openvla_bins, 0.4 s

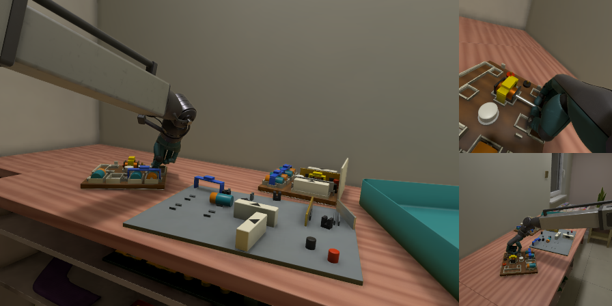R -229 52 882, -33 94 12, -19 -19 96, 0, tips 17 38 104, 19 55 103, 7 36 86, -9 31 78, -18 32 70. Base. Camera 244, 6 -98 -18

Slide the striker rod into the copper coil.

126 128 128 128 128 128 0 128 132 127 129 125 127 128 126 124 128 127 124 129 127 123 128 128 128
